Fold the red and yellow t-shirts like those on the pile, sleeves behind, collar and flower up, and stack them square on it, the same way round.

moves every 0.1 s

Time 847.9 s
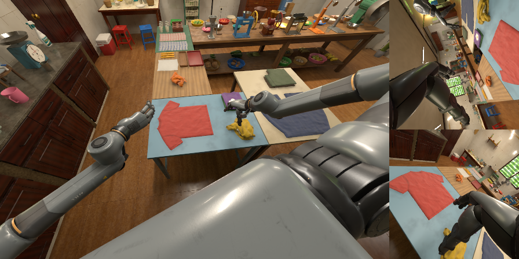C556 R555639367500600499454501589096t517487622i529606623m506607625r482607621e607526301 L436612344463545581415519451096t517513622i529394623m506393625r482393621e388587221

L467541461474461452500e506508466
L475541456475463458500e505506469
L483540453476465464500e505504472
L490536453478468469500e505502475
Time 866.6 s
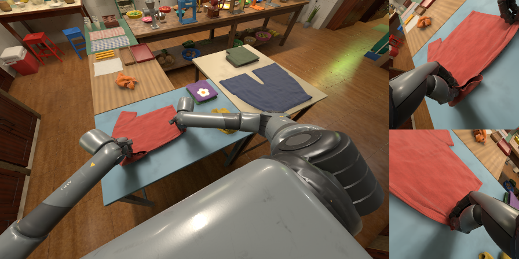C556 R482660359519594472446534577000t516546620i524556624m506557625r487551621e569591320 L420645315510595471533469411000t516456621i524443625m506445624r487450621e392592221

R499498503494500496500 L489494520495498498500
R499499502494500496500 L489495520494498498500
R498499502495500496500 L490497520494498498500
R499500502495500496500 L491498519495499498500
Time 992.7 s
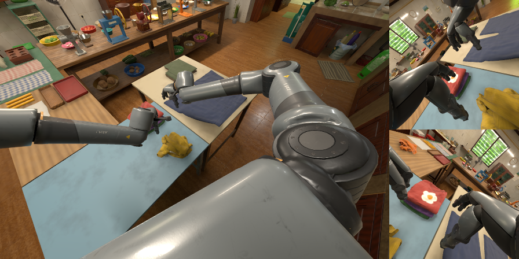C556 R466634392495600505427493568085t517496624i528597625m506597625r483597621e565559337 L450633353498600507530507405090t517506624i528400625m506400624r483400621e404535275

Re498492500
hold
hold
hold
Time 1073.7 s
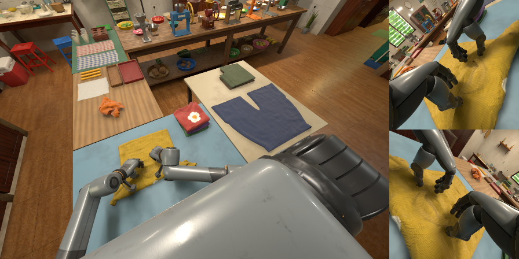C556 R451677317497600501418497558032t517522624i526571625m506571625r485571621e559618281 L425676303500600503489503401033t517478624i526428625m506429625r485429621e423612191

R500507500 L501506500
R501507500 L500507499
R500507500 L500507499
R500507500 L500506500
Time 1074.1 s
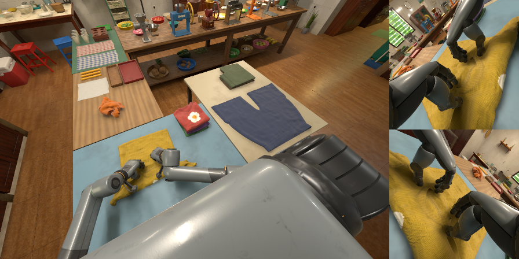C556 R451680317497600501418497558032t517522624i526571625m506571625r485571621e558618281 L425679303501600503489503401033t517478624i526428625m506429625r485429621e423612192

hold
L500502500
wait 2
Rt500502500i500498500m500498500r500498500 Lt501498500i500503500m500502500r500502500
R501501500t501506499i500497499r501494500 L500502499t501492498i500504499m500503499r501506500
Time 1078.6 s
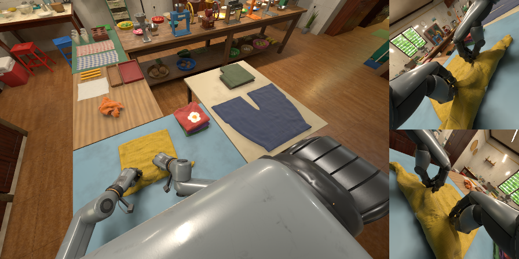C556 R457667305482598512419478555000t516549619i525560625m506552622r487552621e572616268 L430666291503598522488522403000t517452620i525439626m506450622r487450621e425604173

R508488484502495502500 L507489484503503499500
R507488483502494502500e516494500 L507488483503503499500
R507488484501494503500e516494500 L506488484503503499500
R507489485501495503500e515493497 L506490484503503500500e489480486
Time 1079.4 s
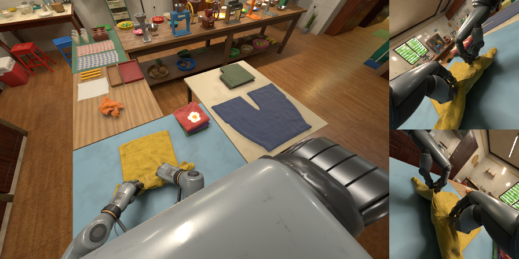C556 R464661290473595514416470545000t516549619i525560625m506552622r487552621e584611260 L437661276506595530483531407000t517452620i525439626m506450622r487450621e419588161

R510505482501500503500 L509504482503500499500e514492486
R510505483502500503500 L508506482503500500500e549505478
R510507484502500503500 L508507483503500500500e564510481
R509510486502500503500 L508509485504500500500e561509489
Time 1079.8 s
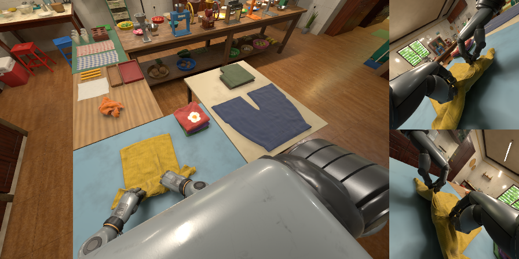C556 R468664283469593517418464544000t516549619i525560625m506552622r487552621e587607248 L440664269507594534483535408000t517452620i525439626m506450622r487450621e434588154

R507512487502500504500 L507512487504499500500e555507495
R506513488501500504500 L505513487504499500500
R506511488501500503500e495491473 L505511488504500500500
R506511488501500502500e508497507 L505510489503500500500
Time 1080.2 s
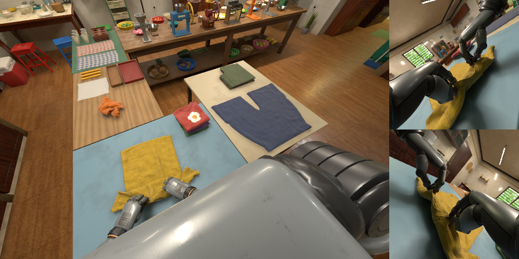C556 R471669278465592519420460544000t516549619i525560625m506552622r487551621e585603233 L443669263508591540484541410000t517452620i525439626m506450622r487450621e456590153

R506511489501500502500e516503531 L505510491502500500500
R506511492e514504532 L506511492
R505512493e508503523 L505512492
R504512492e504502517 L504512491
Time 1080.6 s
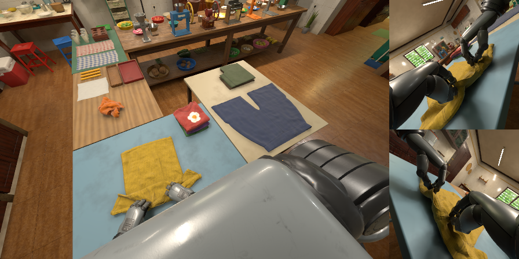C556 R473674273463591520420458543000t516549619i525560625m506552622r487551621e590604244 L445674259507591542484542411000t517452620i525439626m506450622r487450621e463590154

R503510492e502502512 L503511491
R502506495500499500500e501501506 L502507495
hold
hold
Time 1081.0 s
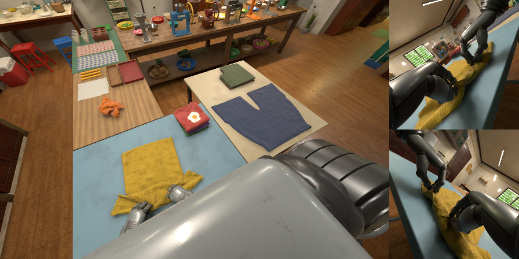C556 R474676272463591520420458543000t516549619i525560625m506552622r487551621e591605247 L446676257507591542484542411000t517452620i525439626m506450622r487450621e465591155

hold
R500500499
hold
hold
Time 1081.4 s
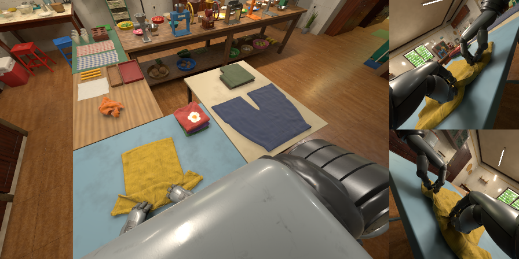C556 R474676272463591520420458543000t516549619i525560625m506552622r487551621e591605248 L446676257508591542484542411000t517452620i525439626m506450622r487450621e465591155

R498491503499498498500 L498490504498502500500
R494481505498496497500e488491452 L497481507497503500500
R489478503499496498500e463483418 L497482505497503500500
R496484505500498498500e443473408 L497486503498502501500
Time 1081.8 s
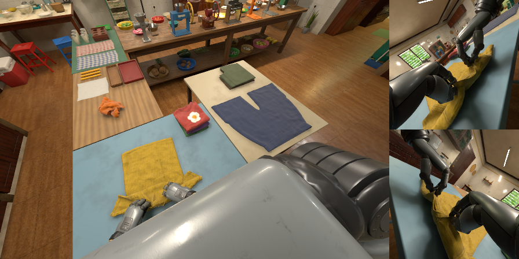C556 R471669273465592516417461540000t516549619i525560625m506552622r487551621e583600227 L445670259509592537481538410000t517452620i525439626m506450622r487450621e457588151

R504490506500499498500e454476441 L497488504499501501500
R501488506499498498500e475487475 L498487505498502500500
R498483508498496497500e481493485 L498482508497503500500
R497480508498496497500e483494489 L498479509497503501500
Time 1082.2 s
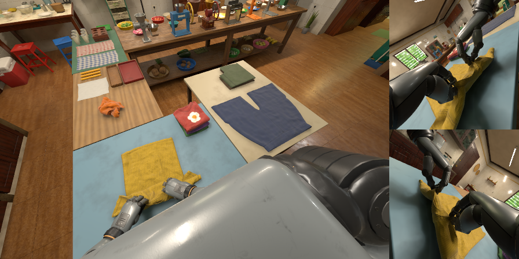C556 R471663276468594514414465537000t516549619i525560625m506552622r487551621e568593209 L444663262509594534477535409000t517452620i525439626m506450622r487450621e445585149

R496479506499497497500e489497494 L497478507498503501500
R496479505499497498500e495500498 L496478505498503500500
R497478505499497499500e498502501 L497478505498502500500
R497478507499497499500e500503503 L498479506499502500500
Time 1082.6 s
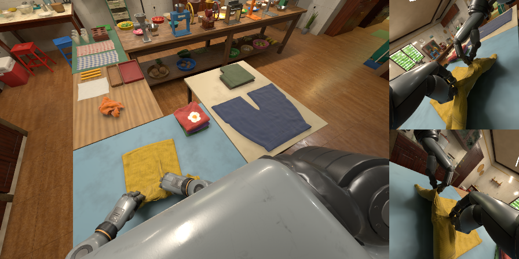C556 R470653279470595511411468533000t516549619i525560625m506552622r487551621e565592208 L443653265509595530474532409000t517452620i525439626m506450622r487450621e426578151

R497479507499497499500e501505505 L498479507499503500500
R497478506499497498500e502506506 L497479507498503500500
R496478505499497498500e502508508 L496478506498503500500e464478514
R496479506499497498500e502509509 L496479506498503501500e481487507
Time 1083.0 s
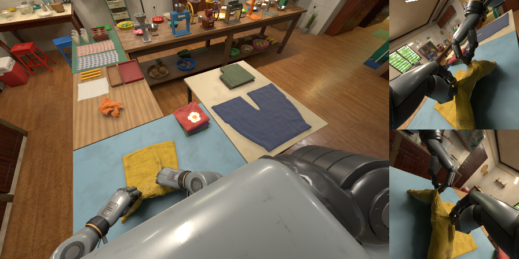C556 R469644281473596509409471530000t516549619i525560625m506552622r487551621e566595210 L441644267510596528469529410000t517452620i525439626m506450622r487450621e410569156

R498478506500497499500e503511511 L498479506498503501500e490490504
R499480505500498499500e503510512 L499481505e492492503
R499489502 L500490502499501500500
hold
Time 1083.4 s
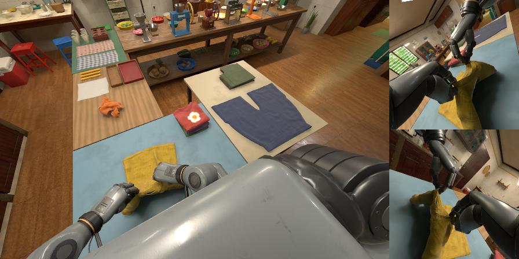C556 R468638283474596508408473528000t516549619i525560625m506552622r487551621e566599214 L440638268510596525466527410000t517452620i525439626m506450622r487450621e406565157

L499500500
hold
hold
R501500501
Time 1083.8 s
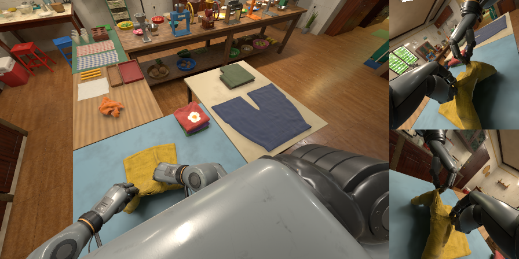C556 R468638283474596508408473528000t516549619i525560625m506552622r487551621e566599214 L440638269510596526467527410000t517452620i525439626m506450622r487450621e406565157

hold
hold
hold
hold
R500500500
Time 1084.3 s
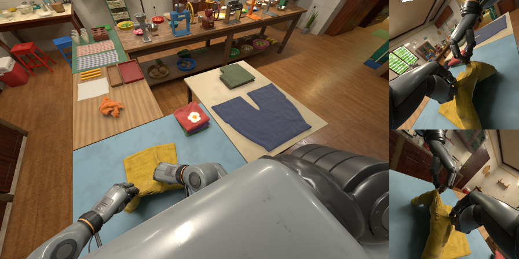C556 R468638283474596508408473527000t516549619i525560625m506552622r487551621e566599214 L440638269510596526467527410000t517452620i525439626m506450622r487450621e406565157

R500501500 L500501501
R498509502499500498500e502507508 L499509502498499500500
R497519504499501497500e504512516 L498519504497499501500
R497524505499501496500e505513518 L498523506496499502500
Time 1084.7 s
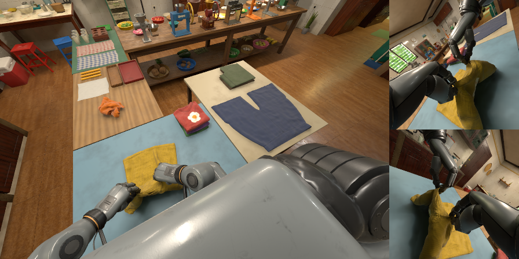C556 R468643284477597507407476529000t516549619i525560625m506552622r487551621e567601218 L440643270508597523467524409000t517452620i525439626m506450622r487450621e406569158

R497524505498501496500e504513519 L498524506495499502500
R497523505498502496500e504512520 L498524505496498501500
R498524505499502496500e503511519 L498523505496498501500
R498523504499501496500e499508514 L498522505496499501500
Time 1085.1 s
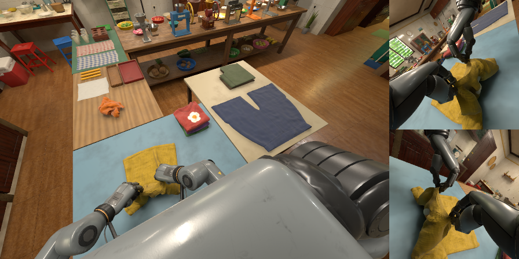C556 R466654286483598505407483531000t516549619i525560625m506552622r487551621e568607226 L439654272506598516469517406000t517452620i525439626m506450622r487450621e410580161

R498522504499501497500e496506509 L498521505497499501500
R497521505499501498500 L498521505498499501500
R497521505500501498500 L498521504498499501500
R497521504500501498500 L498521505498499501500
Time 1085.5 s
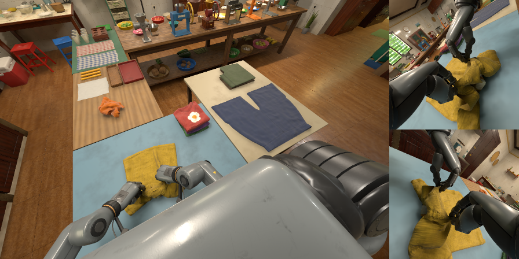C556 R465664288487599504406487533000t516549619i525560625m506552622r487551621e566609229 L438664274505599513470514405000t517452620i525439626m506450622r487450621e412587165

R498521505499501498500 L498522505498499501500e503513509
R498522505499501498500 L498521505498499501500e502512509
R498521504500501498500 L498520504498499501500e503511508
R498512503500501499500 L499513502
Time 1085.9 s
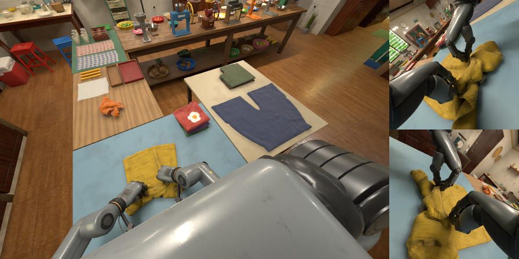C556 R464673290490599503407490534000t516549619i525560625m506552622r487551621e563611232 L437673276503599510472510405000t517452620i525439626m506450622r487450621e414593169

hold
hold
R501500499 L500499500
hold
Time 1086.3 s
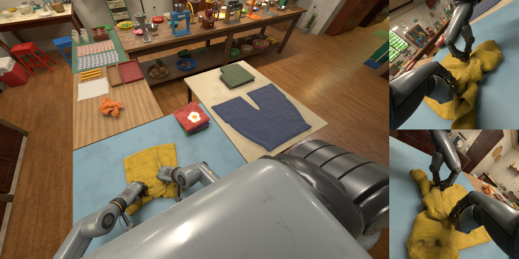C556 R464673290490599503407490535000t516549619i525560625m506552622r487551621e563612232 L437673276503599510472511405000t517452620i525439626m506450622r487450621e414593169

hold
Rt504517491i498479491m500496498 Lt504481490i498522491m500503498r500499500
R500500500t503507497i499486495m500501500r500504500 L500500500t502492496i499515494m500498500r500495500
Rt501491503i500497498m500507502r499507500 Lt500508502i500504498m500491502r499490500
Rt501483504i500502499m500510502r499507499 Lt500516504i500499499m500490502r499490500
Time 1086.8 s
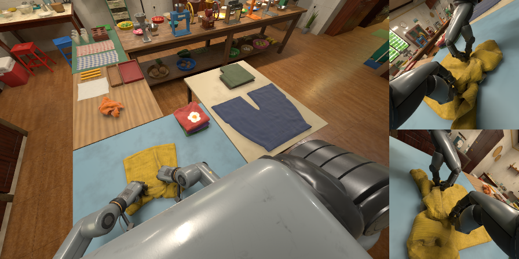C556 R464673290490599503407490535000t517546620i525560625m506555623r487556621e563612232 L437673276503599510472511405000t517455620i525439625m506445623r487443621e414593169

Rt501481505r499508500 Lt500518504m500490502r499492500
Rt500486503 Lt500514503m500495501
Rt500495501 Lt500505501
Rt499500500r500501500
Rt500497500i500504501m500504501r500504500 Lt500503500i500496500m500496500r500496500
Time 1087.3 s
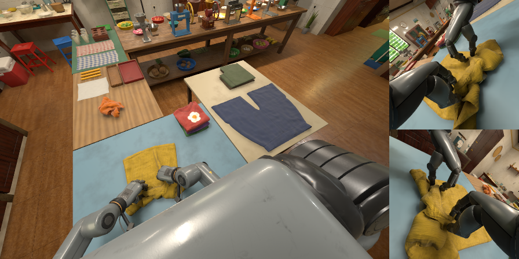C556 R464673290490599503407490534016t517530624i525562624m506562624r486562621e563612232 L437673276503599510472511405016t517470624i525438625m506438624r486437621e414593169

Rt500494500i501507500m500507500r499507500 Lt500506500i501493500m500493500r499493500
hold
Rt500497500
Lr500499500
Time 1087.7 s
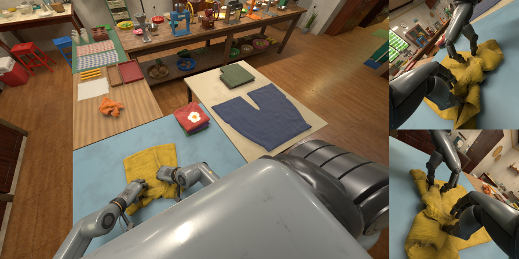C556 R464673290490599503407490535028t517525624i526569624m506569624r485569621e563612232 L437673276503599510472511405028t517475624i526431625m506431624r485431621e414593169

hold
R500496502t500498500i500502500m500502500r500502500 L498496501501499500500t500502500i500498500m500498500r500498500
R501486507501502503500 L494486504503498499500
R502478511502503505500t500496500i500504500m500504500r500503500e507498500 L490478505505497498500t500504500i500496500m500496500r500497500
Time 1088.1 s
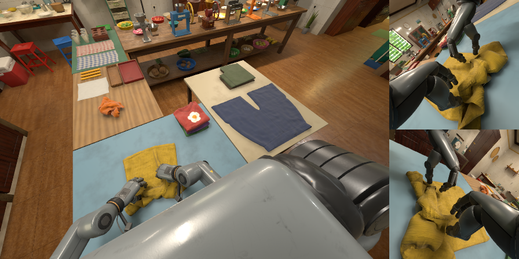C556 R465669292487599505408486536031t517523624i526571624m506571624r485571621e563611232 L435669277504599513474514405031t517477624i526429625m506430624r485429621e414592168

R502475513503503506500 L489476505506497498500t500503500
R501475513503503506500t500496500i500504500m500504500r500504500 L489475506506497499500t500503500i500497500m500496500r500497500
R502475513502503505500t500497500 L489475507506497499500t500503500i500497500r500497500e492488496
R501479511502503504500 L491480505505497499500i500498500e493489497
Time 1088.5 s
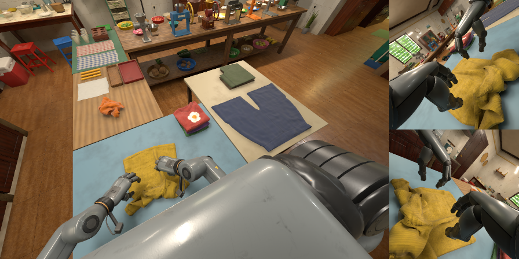C556 R465658298480597509411478540039t517519624i526575624m506575624r485575621e565611232 L430658280505597522478523405039t517481624i526425625m506425624r485425621e410587166

R500489505 L495490503
R500497501500500501500
L500500500
hold
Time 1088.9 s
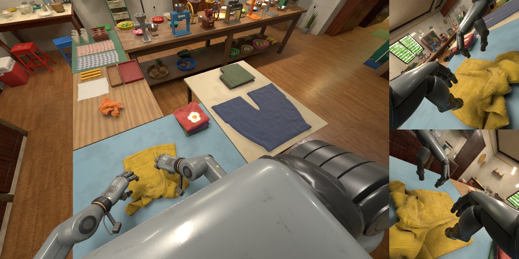C556 R465656299478597509411476540040t517519624i526575624m506575624r485575621e566611231 L429656280505597524479524405040t517482624i526425625m506425624r485425621e410586165

hold
L500498503501500499500
L501494509503500498500
L501489516506499497500
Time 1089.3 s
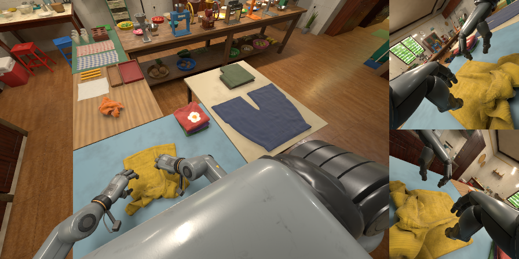C556 R465656299478597510411476540040t517519624i526575624m506575624r485575621e566611232 L430654283507596527480528406040t517482624i526425625m506425624r485425621e409586166

L500483522509497496500
L498479527511496496500
L495476531513495495500e495507512
L490473535514492495500e493507515
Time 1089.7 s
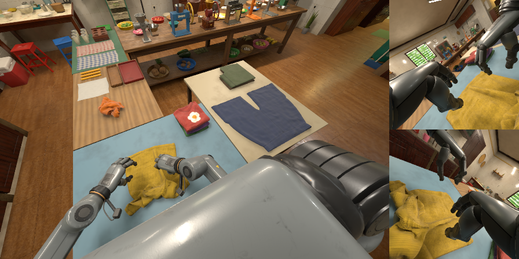C556 R465656299478597510411476540040t517519624i526575624m506575624r485575621e565611232 L428645296511589544489545411040t517482624i526425625m506425624r485425621e408589170

L484473537513490495500e494509516
L480473537513488495500e494511518
L474477536511485495500e494511520
L470484533507483495500e494510521
